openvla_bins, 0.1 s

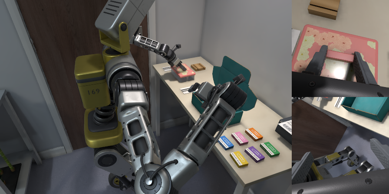R 212 8 727, -3 4 100, 81 58 0, 110. L 256 -206 1399, 68 45 58, 30 54 -78, 49. Base. Camera 720, -4 -82 -58

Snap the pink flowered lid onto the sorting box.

128 128 128 128 128 128 255 128 132 131 127 128 129 90 128 128 128
